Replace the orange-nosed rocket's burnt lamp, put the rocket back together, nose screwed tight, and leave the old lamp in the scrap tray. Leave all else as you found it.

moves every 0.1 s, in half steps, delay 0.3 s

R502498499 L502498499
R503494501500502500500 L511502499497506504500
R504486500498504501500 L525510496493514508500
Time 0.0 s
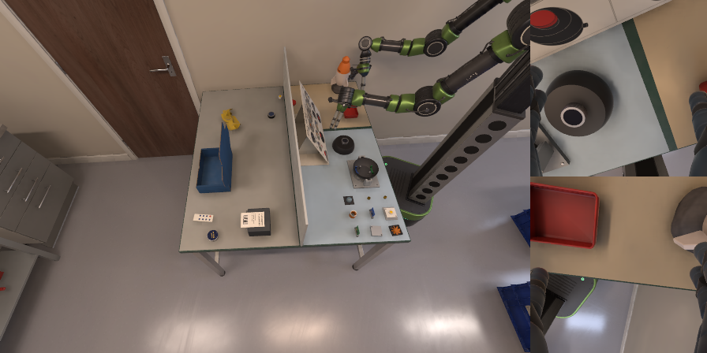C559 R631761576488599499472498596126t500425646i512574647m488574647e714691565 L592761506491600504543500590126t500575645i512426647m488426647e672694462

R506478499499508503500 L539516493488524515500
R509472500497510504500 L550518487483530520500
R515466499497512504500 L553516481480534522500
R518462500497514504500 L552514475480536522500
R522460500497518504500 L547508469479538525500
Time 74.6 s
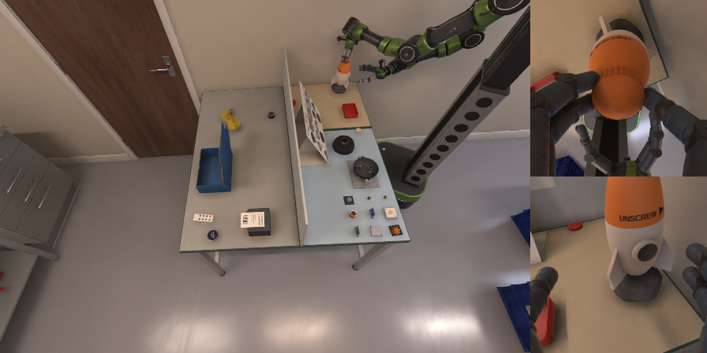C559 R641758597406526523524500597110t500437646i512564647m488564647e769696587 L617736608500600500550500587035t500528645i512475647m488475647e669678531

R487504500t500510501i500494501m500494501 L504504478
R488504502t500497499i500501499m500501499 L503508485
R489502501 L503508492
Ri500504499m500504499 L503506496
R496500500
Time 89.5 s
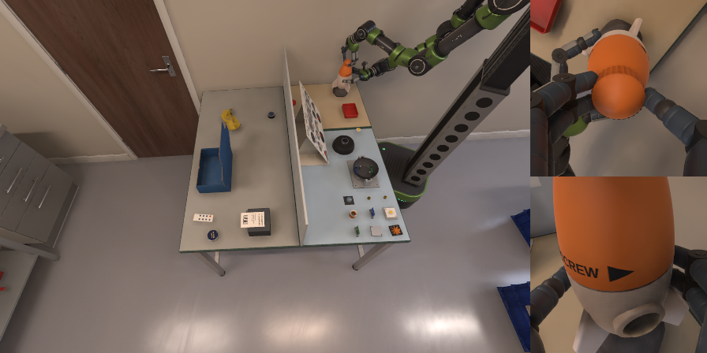C559 R619763602406526523524500597079t500453645i512549646m488550646e742694593 L617738603500600500449500586036t500528645i512474646m488475646e683687522

L501498497500502500500t500496499i500503499m500503499
L501498497500510500500t500501500i500499500m500499500
L501498497500544500500t500502500i500498500m500498500
L501498497500584500500t500502500i500497500m500497500
L501498497500616500500
L502498499502630499500
L501498502504636498500
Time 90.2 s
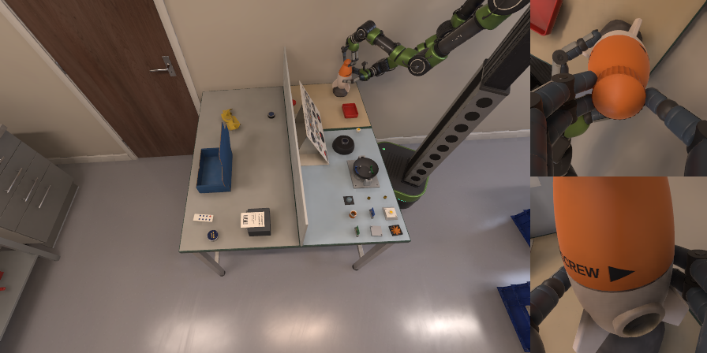C559 R619763602406526524524500597079t500453645i512549646m488550646e742694593 L617738602500600499459501591041t500531645i512473646m488473646e681687522

L501498502504638498500
L501496502504638498500
L500496500502638499500
L501496502502638499500
L503496501501638497500
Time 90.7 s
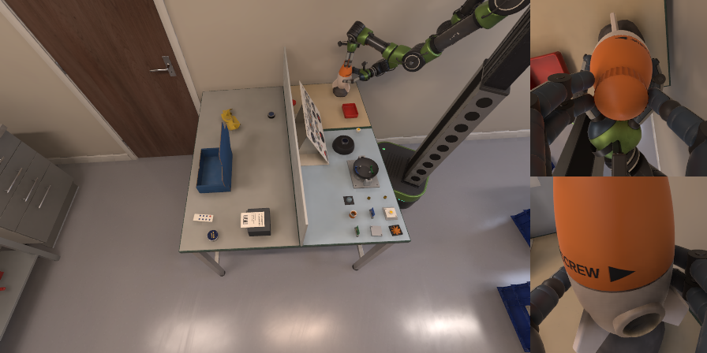C559 R619763602406526524525500597079t500453645i512549646m488550646e742694593 L617738602499600499545501589044t500532645i512471646m488471646e671680528

L503496501501638497500
L504494498501632497500
L504494498501596497500
L505494497499556498500t500498499
L505496497
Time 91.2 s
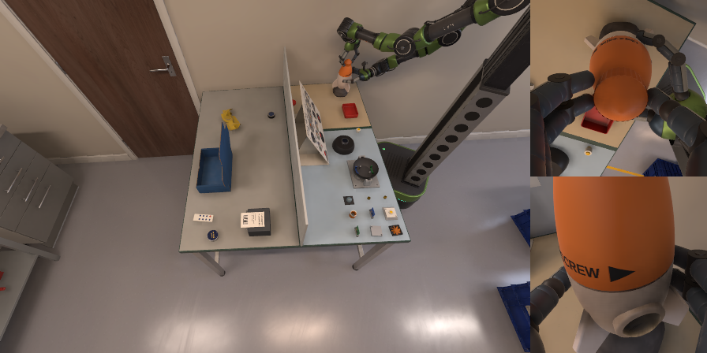C559 R619763602406526524525500597079t500453645i512549646m488550646e742694593 L617738602499600501600501508044t500532645i512471646m488471646e660666540

Lt500499500
hold
hold
Lt500498501i500503501m500503501
L501498497500498500500t500497501i500504501
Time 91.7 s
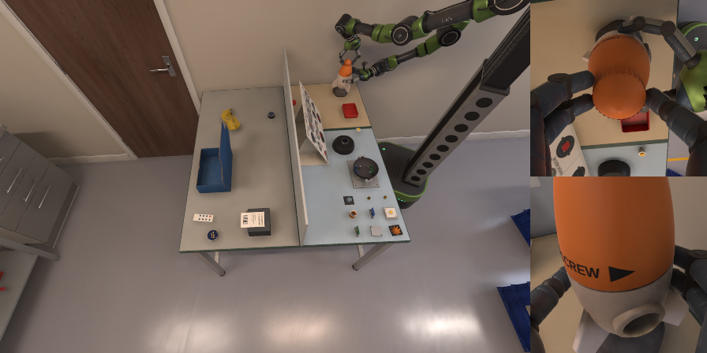C559 R619763602406526524524500597079t500453645i512549646m488550646e742694593 L617738602500600500599500483043t500531644i512471646m488471646e658661544

Lt500496501
L501498497500490500500t500498499i500501499m500501499
L501500497500456500500t500491497i500506498m500506498
L501500497500416500500t500485495i500510497m500511497
L501498497500386500500t500484495i500511497m500511497
L503498496500370500500t500483495i500512497m500512497
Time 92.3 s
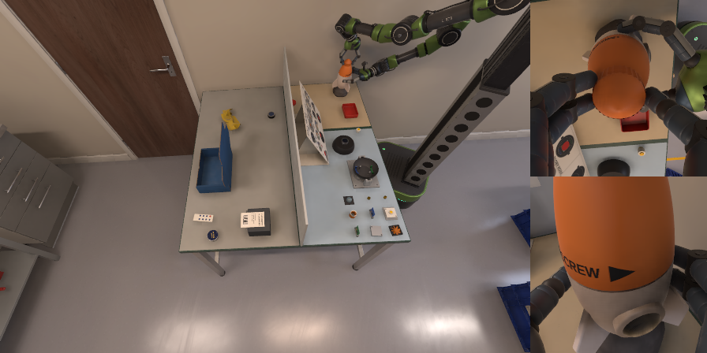C559 R619763602406526523524500597079t500453645i512549646m488550646e742694593 L617738603500600500599500490039t500529645i512473646m488474646e658662544

L504498498502364499500
L504498498502360499500t500484496i500511497m500511497
L504498498503360501500t500485496
L504498498503360501500
L502498499503360501500
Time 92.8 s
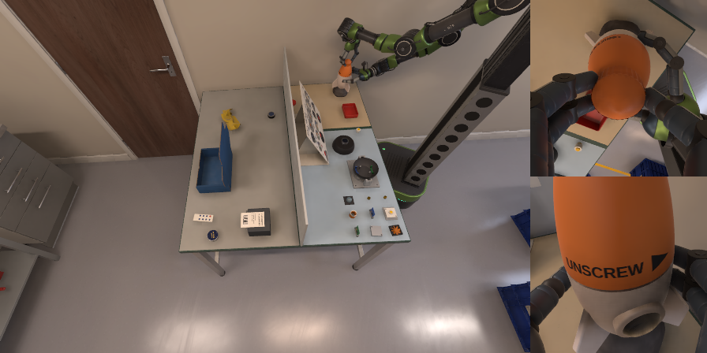C559 R619763602406526523524500597079t500453645i512549646m488550646e741694593 L617738602500600499575501567036t500528644i512474646m488475646e667676531

L502498499503360501500
L501498497503360501500
L502498499502368504500
L500498500502402504500
hold
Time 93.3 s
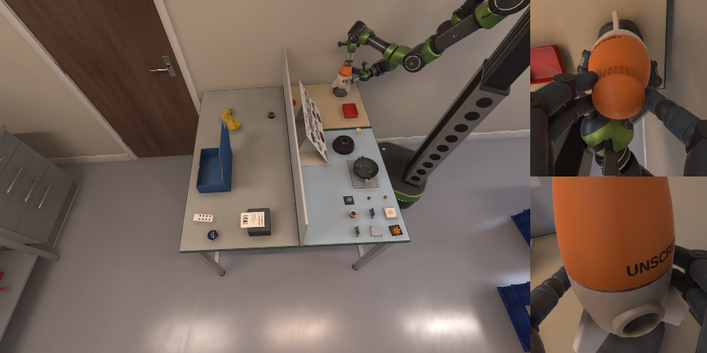C559 R619763602406526523524500597079t500453645i512549646m488550646e742694593 L618738602501600499489501599036t500528644i512474646m488475646e679686523

L500498500
L500498500501492502500
hold
hold
L501498497t500489497i500508498m500508498
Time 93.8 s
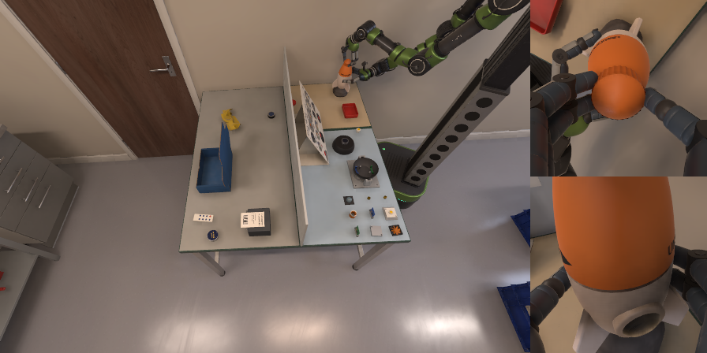C559 R619763602406526523524500597079t500453645i512549646m488550646e741694593 L617738603500600500449500586036t500528644i512474646m488475646e683687522

L501498497500510500500t500496499i500503499m500503499
L501498497500544500500t500501500i500499500m500499500
L501498497500584500500t500502500i500498500m500498500
L501498497500616500500t500502500i500497500m500497500
L502498499503632501500i500498500m500498500
L503498501502636499500
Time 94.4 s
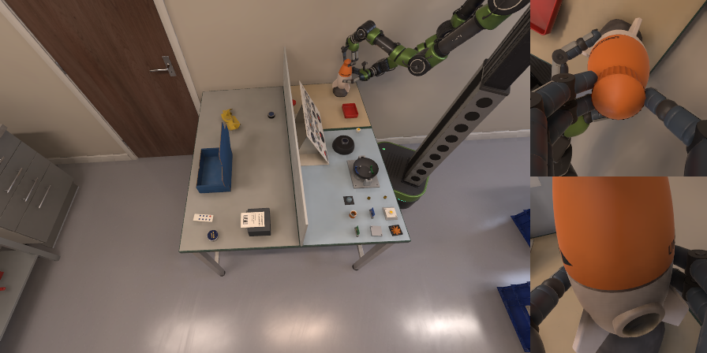C559 R619763602406526524524500597079t500453645i512549646m488550646e742694593 L617738602500600499465501594040t500530645i512473646m488473646e681687522

L501496502504638498500
L501496502504638498500
L500496500504638498500
L500496500502638499500
L503496501501638497500
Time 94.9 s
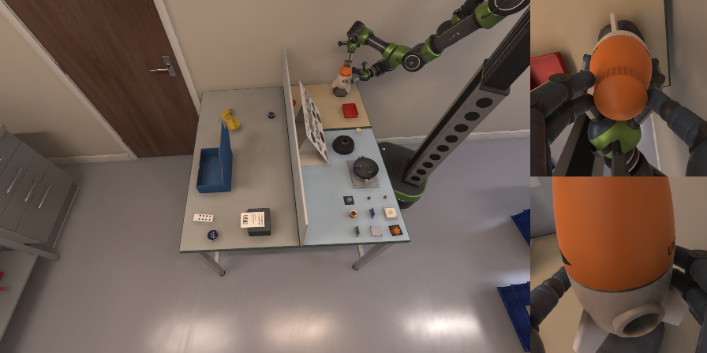C559 R619763602406526524525500597079t500453645i512549646m488550646e742694593 L617738602499600499553501585044t500532645i512471646m488471646e671680528

L503496501499638498500
L504496500499632498500t500498500
L505494497499596498500
L505494497
L504496495499522498500
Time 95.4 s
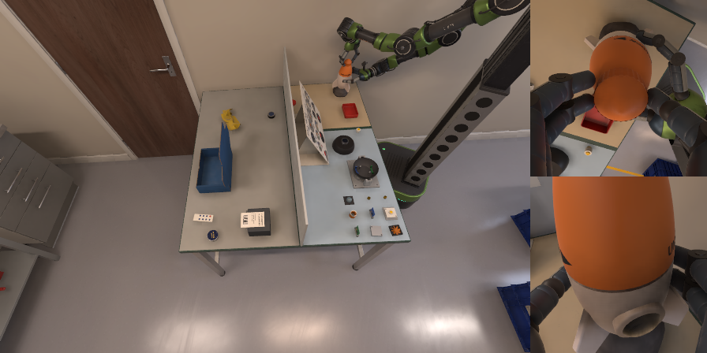C559 R619763602406526524524500597079t500453645i512549646m488550646e742694593 L617738603499600500600501508044t500532645i512471646m488471646e660666541

Lt500499499
hold
L502498499
hold
hold
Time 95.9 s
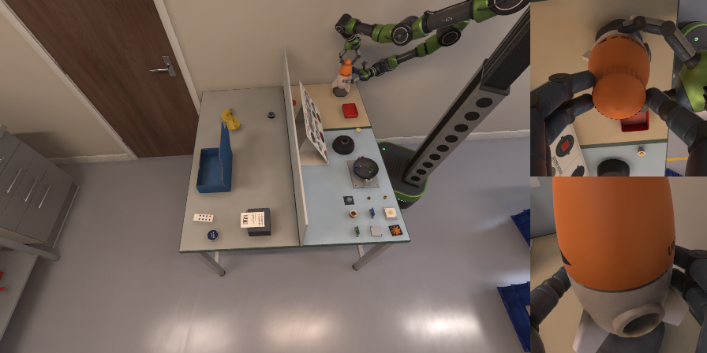C559 R619763602406526524524500597079t500453645i512549646m488550646e742694593 L617738602500600500599500484043t500531644i512471646m488471646e658661544

hold
Lt500502501i500503500m500503500
Li500504501m500504501
Lt500502501
L503498496500492500500t500497501i500502500m500502500
L503498496500456500500t500487497i500509497m500508497
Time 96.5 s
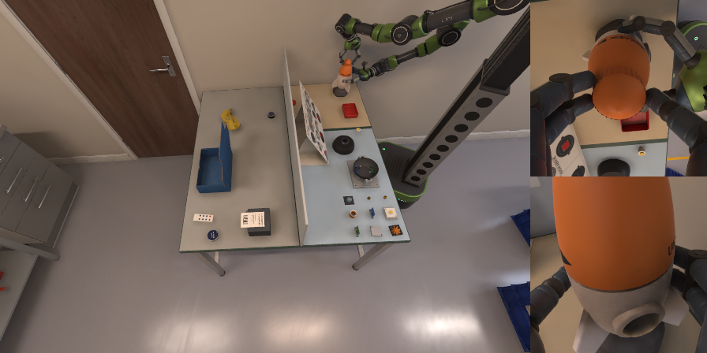C559 R619763602406526524524500597079t500453645i512549646m488550646e742694593 L617738603500600500599500484042t500533645i512473647m488473647e658661545

L503498496500416500500t500478494i500515495m500515495
L503498496500386500500t500477492i500517494m500517494
L503496496502370499500t500476492i500519494m500519494
L503496496502364499500
L503494496502360499500
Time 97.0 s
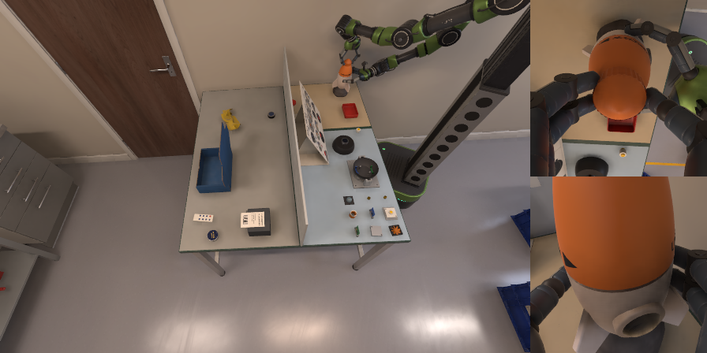C559 R619763602406526523524500597079t500453645i512549646m488550646e742695593 L617738603500600499598501518036t500529644i512475646m488476646e661667539

L504494498503360501500
L504494498503360501500
L504494500503362501500
L502494499503362501500
L502494499504360503500
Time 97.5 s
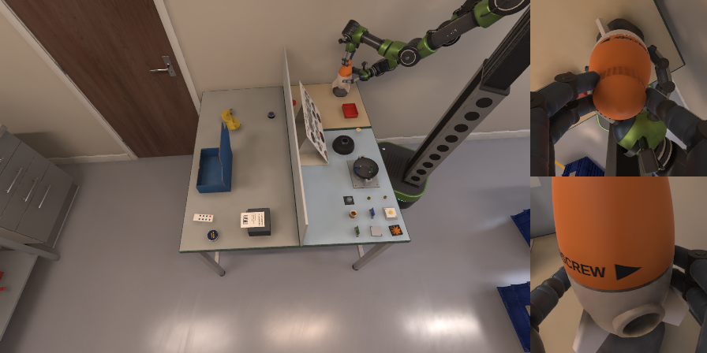C559 R619763602406526523524500597079t500453645i512549646m488550646e742695593 L617738602500600499535501594036t500529644i512476646m488476646e672681527

L501494502502368504500
L501492502502402504500
L499494503502444504500
hold
hold
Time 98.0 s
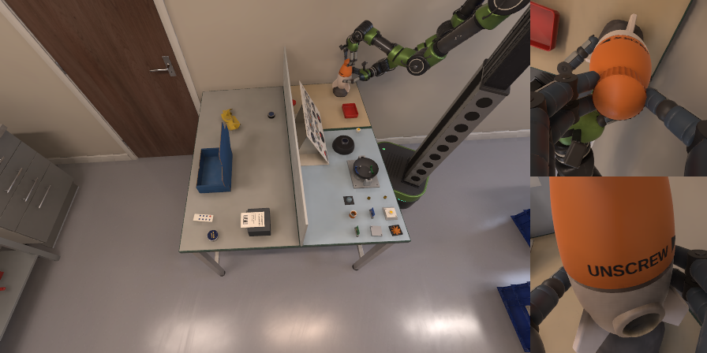C559 R619763602406526524524500597079t500453645i512549646m488550646e742694593 L618737602501600500458501591036t500529644i512476646m488476646e682687522

L502498499
hold
L502496499
L502482499
L502464499500502500500
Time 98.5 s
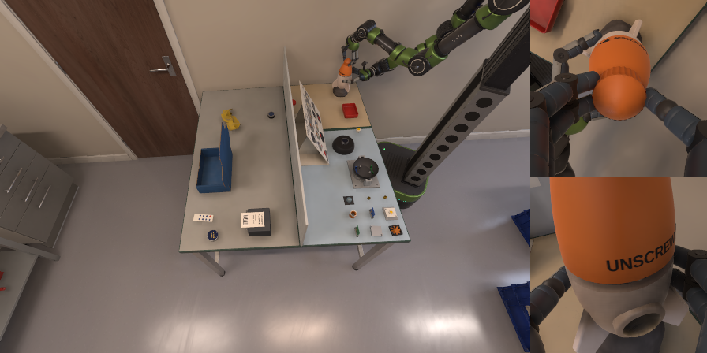C559 R619763602406526524524500597079t500453645i512549646m488550646e742694593 L617737602500600500449500586036t500529644i512476646m488476646e683687522

L502438499
L501420497500504500500
L495412491
L488416486502504499500
L477436474
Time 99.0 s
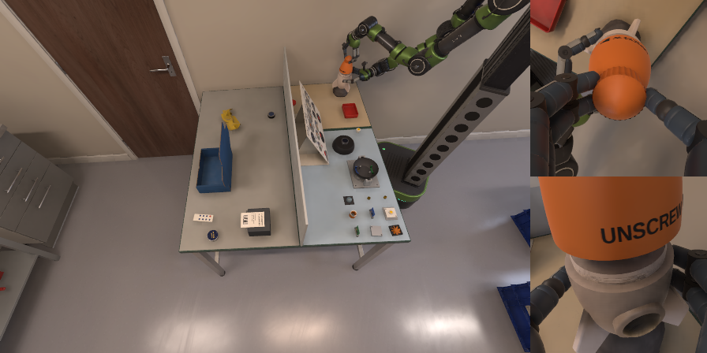C559 R619763602406526524524500597079t500453645i512549646m488550646e742694593 L617729603500600500449500586036t500529644i512476646m488476646e682687522

L465460464501502497500
L453494450501502497500
L446524440503502496500
L440556432501504497500
L441582429
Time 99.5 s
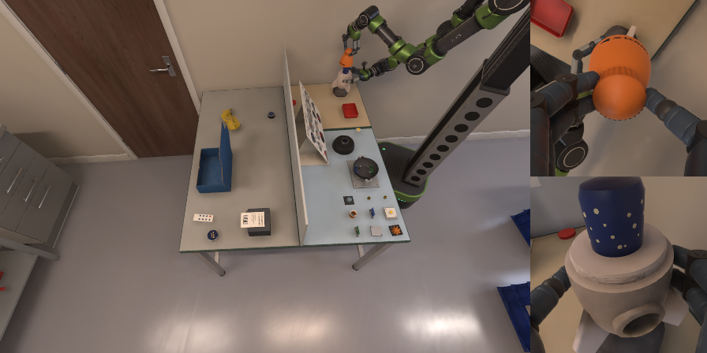C559 R619763602406526523524500597079t500453645i512549646m488550646e742694593 L611718596501600501451499587036t500529644i512476646m488476646e679686522

L445602434502502499500
L451614437
L458622445
L465628451499500503500
L471632457
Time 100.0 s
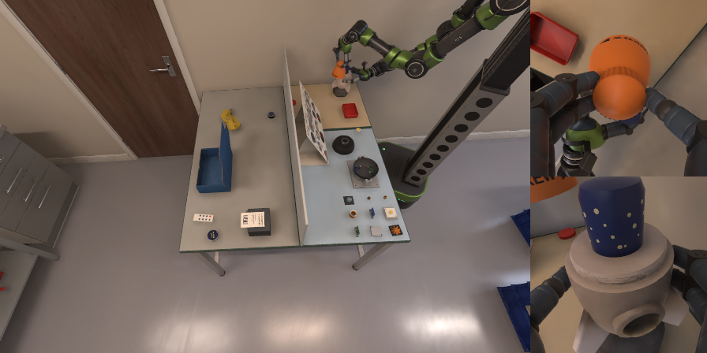C559 R619763602406526524524500597079t500453645i512549646m488550646e742694593 L600736584503600502453499588036t500529644i512476646m488476646e676687516

L476634463
L484628470497500504500
L488616477497498504500
L494598485
L498580492499498503500
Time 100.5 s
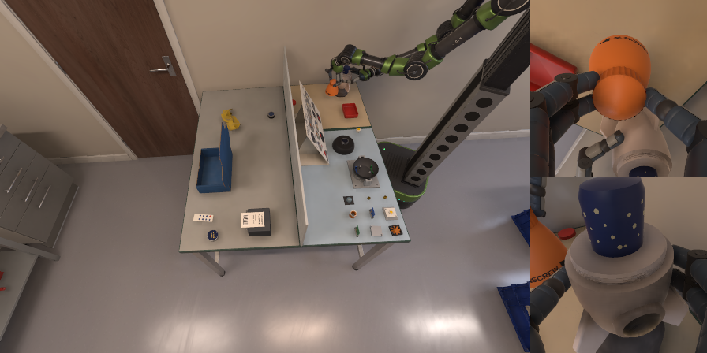C559 R619763602406526524524500597079t500453645i512549646m488550646e742694593 L594762576502600501453500588036t500529644i512476646m488476646e673686514

L500558496
L503540496
L504522498499500503500
L504510498
hold
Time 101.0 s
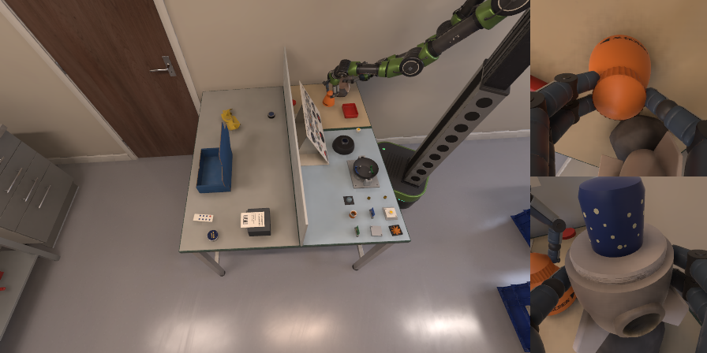C559 R619763602406526524524500597079t500453645i512549646m488550646e742694593 L593776575501600500452500588036t500529644i512476646m488476646e668683517

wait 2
Lt500488497i500510498m500509498
Lt500499500i500501500m500501500
Lt500501500i500499500m500499500
L502496499t500502500i500497500m500497500
L502482499t500503500i500496500m500496500
L502464499501504502500t500508500i500489500m500489500
